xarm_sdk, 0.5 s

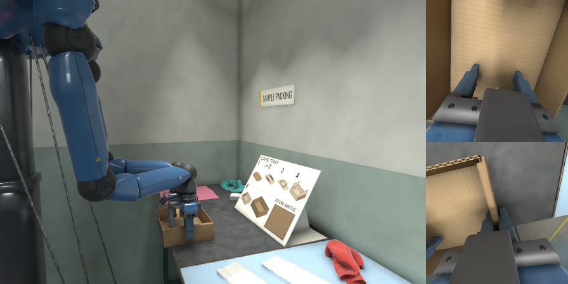R 410 -82 37, 0 -8 -100, -9 -99 8, 14. L 423 77 18, -2 -25 -97, -100 8 0, 70. Base. Camera 155 -943 462, 38 92 -10, 93 -38 -1
right.set_servo_cartesian([410.1, -82.2, 36.9, 175.7, -0.5, -5.2])
right.set_gripper_position(123)
left.set_servo_cartesian([422.8, 76.6, 17.9, -180.0, -14.6, -94.8])
left.set_gripper_position(631)
base.move(0.0, 0.0, 0.0)

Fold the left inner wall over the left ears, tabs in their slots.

right.set_servo_cartesian([412.1, -79.6, 35.6, 173.9, -0.4, -5.0])
right.set_gripper_position(62)
left.set_servo_cartesian([425.1, 76.2, 16.7, -180.4, -14.9, -94.6])
base.move(0.0, -0.1, 0.0)
